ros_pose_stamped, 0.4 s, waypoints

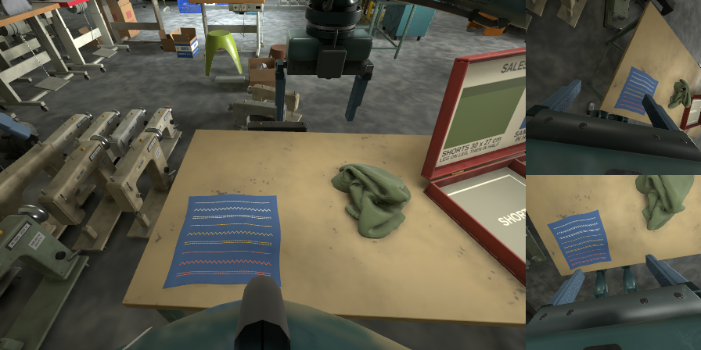R 475 -90 378, 0 0 -100, 0 -100 0, 110. L 436 464 339, 38 -26 -89, 18 -92 35, 110. Base. Head 0 45. Camera 110 0 591, 71 0 -71, 0 -100 0
right_pose: {position: {x: 0.4751, y: -0.0905, z: 0.3778}, orientation: {x: -1.000, y: 0.000, z: 0.000, w: 0.000}}
right_gripper: {position: 0.1100}
left_pose: {position: {x: 0.4364, y: 0.4640, z: 0.3387}, orientation: {x: 0.963, y: 0.124, z: 0.177, w: 0.160}}
left_gripper: {position: 0.1100}
base: {forward: 0.0000, left: 0.0000, turn_left: 0.000}
head: {pan: -0.001, tilt: 0.786}

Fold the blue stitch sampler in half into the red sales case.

right_pose: {position: {x: 0.4753, y: -0.0905, z: 0.3782}, orientation: {x: -1.000, y: 0.000, z: 0.000, w: 0.000}}
left_pose: {position: {x: 0.5101, y: 0.3518, z: 0.2827}, orientation: {x: 0.934, y: 0.085, z: 0.155, w: 0.311}}
base: {forward: -0.0001, left: -0.0001, turn_left: 0.000}
head: {pan: 0.000, tilt: 0.785}
